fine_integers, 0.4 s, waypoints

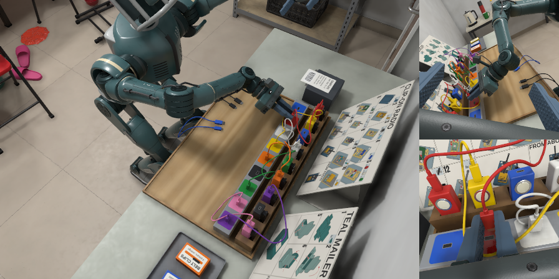R 619 32 84, 93 -1 -36, -1 -100 1, 15. L 477 287 305, -7 -98 -19, -77 18 -61, 110. Base. Camera 774 -768 1081, -29 47 -84, 85 53 0
61873,3194,8436,25849,-121,17651,1469,47690,28707,30474,8212,-18825,14908,11000,0,0,0

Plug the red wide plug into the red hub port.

61757,3743,7942,25898,-177,17641,0,47691,28702,30484,8220,-18800,14913,11000,3,-5,0
